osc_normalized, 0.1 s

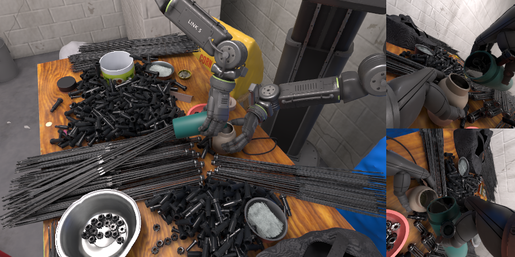R 387 -244 126, 4 -52 -85, 75 58 -32, 53, tips 16 6 105, 17 71 105, 3 72 105, -11 70 102, -23 63 91. L 356 -199 50, 47 -81 -35, -87 -50 0, 59, tips 13 -5 104, 18 -75 105, 4 -77 105, -10 -77 102, -23 -75 92. Camera 872 -88 703, -60 -24 -76, -38 92 1

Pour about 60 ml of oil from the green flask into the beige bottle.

[-0.002, 0.003, 0.006, -0.015, -0.014, 0.000, 0.05, 0.000, 0.000, 0.000, 0.000, 0.000, 0.000, 0.000, 0.000, 0.000, 0.000, 0.000, 0.000, 0.000, 0.000, 0.000, 0.000, 0.000, 0.000, 0.000, 0.000, 0.000, -0.09, -0.007, 0.005, 0.000, 0.000, 0.000, 0.000, 0.000, 0.000, 0.000, 0.000, 0.000, 0.000, 0.000, 0.000, 0.000]
